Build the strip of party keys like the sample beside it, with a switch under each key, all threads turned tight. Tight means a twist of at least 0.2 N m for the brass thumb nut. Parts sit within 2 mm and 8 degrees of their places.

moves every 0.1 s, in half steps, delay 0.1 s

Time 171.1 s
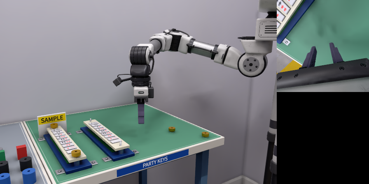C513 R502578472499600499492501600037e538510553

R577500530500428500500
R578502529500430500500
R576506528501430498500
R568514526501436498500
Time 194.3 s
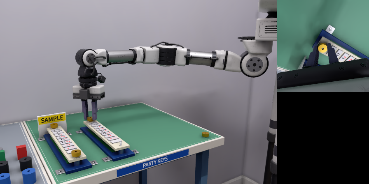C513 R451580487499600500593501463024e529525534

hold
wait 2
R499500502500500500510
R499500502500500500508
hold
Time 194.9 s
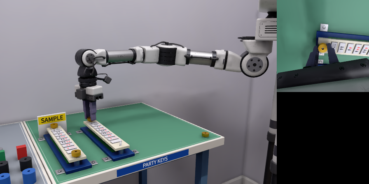C513 R451580487500600500576500435024e529524533

hold
hold
hold
R501500498500472500500
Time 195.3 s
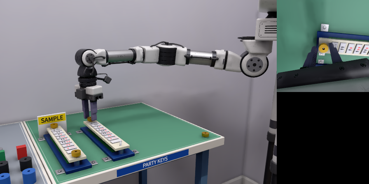C513 R451580487500600500576500435034e529524534

R501500498498426499500
R500502500497392501500
R500502500497380501500
R500500500497376501500
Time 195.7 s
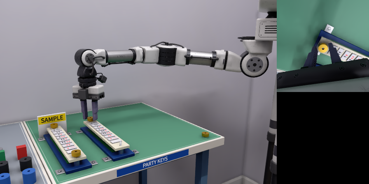C513 R451580487500600500597500474032e529525533

R501498498497376501500
R500500500496376503500
R499500502495378502500
R499500502497378501500
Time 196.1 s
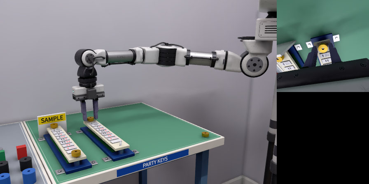C513 R451580487500600500581500559032e529525533

R500500500497376501500
R501500498496376503500
R500500500496378503500
R500500500496378503500
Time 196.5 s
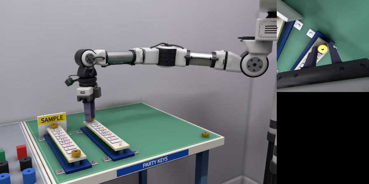C513 R451580487500600500506500600032e529526533

R500500500497376501500
R500500500497376501500
R500500500497376501500
R500500500497378501500
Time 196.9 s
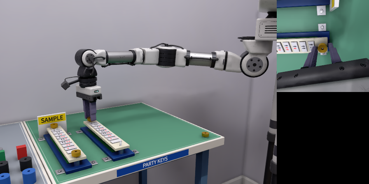C513 R451580487500600500426500568032e529526533

R500500500497378501500
R500500500497376501500
R500500500497376501500
R500500500497378501500
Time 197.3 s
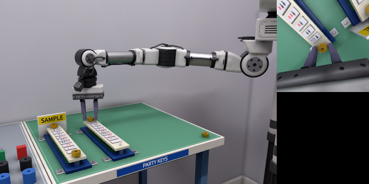C513 R451580487500600500401500486032e529527533

R500500500496378500500
R500500500496376500500
R500500500496376503500
R500500500496376503500
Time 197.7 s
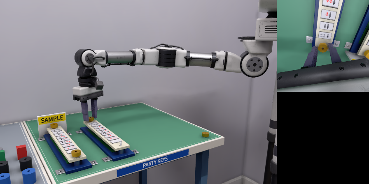C513 R451580487500600500448500414032e529527533

R500500500497378501500
R500500500497404501468
R500500500500450500500
R500500500500486500500
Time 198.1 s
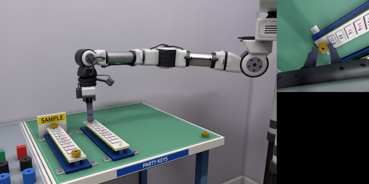C513 R451580487500600500528500404032e529527533

hold
R499500502
hold
R499500502500526500500
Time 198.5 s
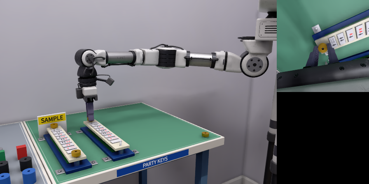C513 R451580487500600500534500406024e529527533

R499500502503574499500
R499500502503610499500
R499500502503622499500
R499500502505624498500
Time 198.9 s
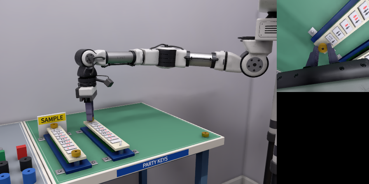C513 R451580487500600500490500401024e529527533

R499500502505624498500
R499500502505622498500
R499500502504622497500
R499500502504624497500
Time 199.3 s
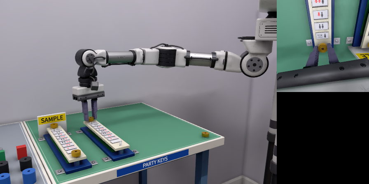C513 R451580487500600500417500445024e529527534

R499500502504624497500
R499500502504624497500
R499500502504624497500
R497500501504624497500e498506495
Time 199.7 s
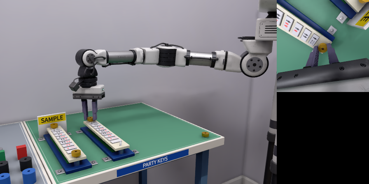C513 R451580487499600499405500530024e529526534

R497500501504624497500
R497500501504624497500
R497500501504624497500
R497500501504624497500
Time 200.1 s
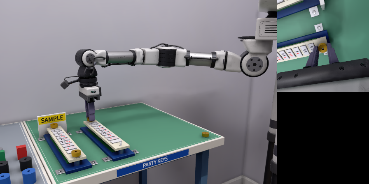C513 R451580487500600500463500593024e529527534

R497500501504622500500
R497500501504622500500
R499500502505624498500
R499500502505624498500
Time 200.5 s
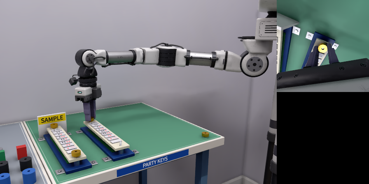C513 R451580487500600499548501588024e529526534

R499500502505624498500
R499500502505624498500
R499500502505624496500
R499500502505622496500
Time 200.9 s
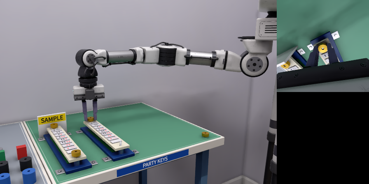C513 R451580487499600500598501518024e529525534

R499500502504622497500
R499500502504598497500
R499500502501552498500
hold
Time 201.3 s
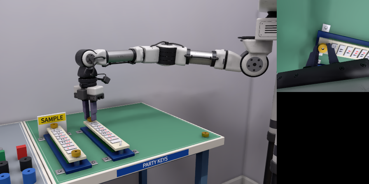C513 R451580487500600500580500440024e529524533

hold
hold
R499500502500498500510
R499500502500498500508
hold
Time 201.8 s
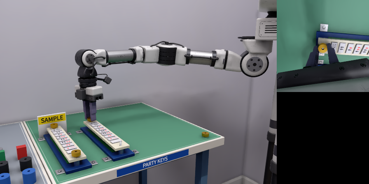C513 R451580487500600500576500435024e529524533

hold
R501500498500474500500
R501500498497430501500
R501500498497398501500
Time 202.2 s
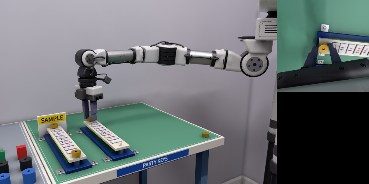C513 R451580487500600500580500440032e529524533

R500500500497386501500
R500500500497384501500
R500500500497382501500
R500500500497384501500
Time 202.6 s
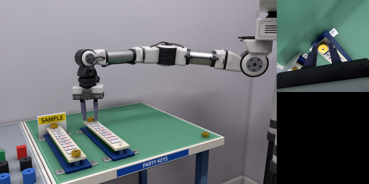C513 R451580487500600500599500513032e529525533

R500500500496384503500
R500500500496384503500
R500500500497384501500
R500500500497384501500
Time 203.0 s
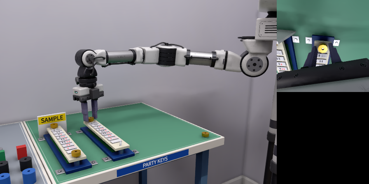C513 R451580487500600500557500582032e529525534

R500500500497382501500
R499500502496382503500
R500500500496384503500
R500500500497384501500
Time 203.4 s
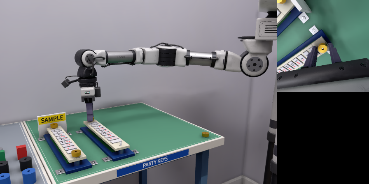C513 R451580487500600500476500597032e529526533

R500500500497384501500
R498500499497384501500
R500500500496384503500
R500500500497384501500
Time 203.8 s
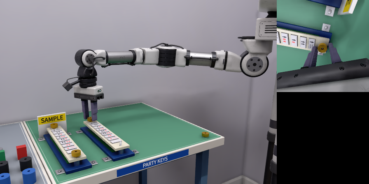C513 R451580487500600500412500548032e529526533

R500500500497384501500
R500500500497408501468
R500500500497452501500
hold
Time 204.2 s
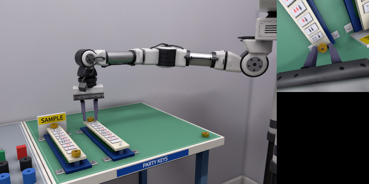C513 R451580487500600500404500472032e529527534

hold
hold
hold
R500500500503524499500
R500500500503568499500
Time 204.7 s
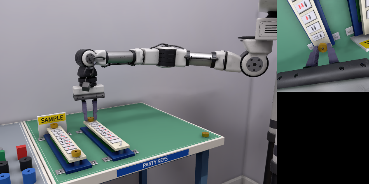C513 R451580487500600500406500466024e529527534

R500500500503600499500
R498500499503610499500
R498500499504612497500
R498500499504612497500
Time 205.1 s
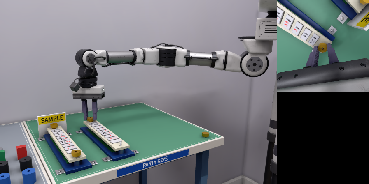C513 R451580487499600500403499526024e529526534

R498500499503612499500
R498500499503612499500
R497500501503612499500
R497500501503612499500e500506500
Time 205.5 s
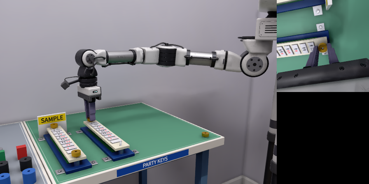C513 R451580487500600500452500588024e529526534

R497500501503612499500
R497500501504612500500
R497500501505612498500
R497500501504614497500
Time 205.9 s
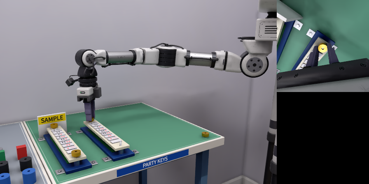C513 R451580487500600500529500596024e529526534

R500500500503614499500
R500500500503614499500
R500500500504614497500
R500500500504614497500
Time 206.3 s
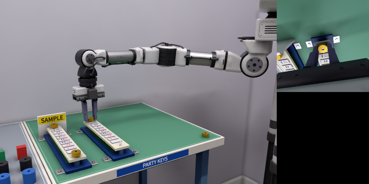C513 R451580487500600500588500547025e529525534

R501500498503590499500
R498500499500548500500
R498500499500516500500
hold
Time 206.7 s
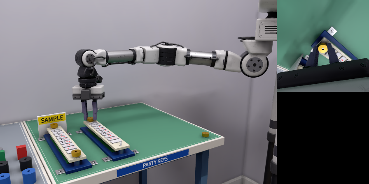C513 R451580487500600500599500488025e529525534

hold
R500502500500500500511
hold
hold
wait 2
